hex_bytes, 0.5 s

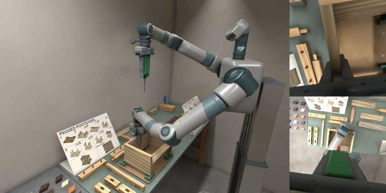R 1 183 999, -1 100 0, 61 0 79, 42. L -44 722 1064, -1 100 -1, 80 0 -60, 18. Base. Camera 823, 0 31 95, 100 -1 0

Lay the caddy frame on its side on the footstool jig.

800800800800800800C0E8037FA8537F38137E7FFF800800800
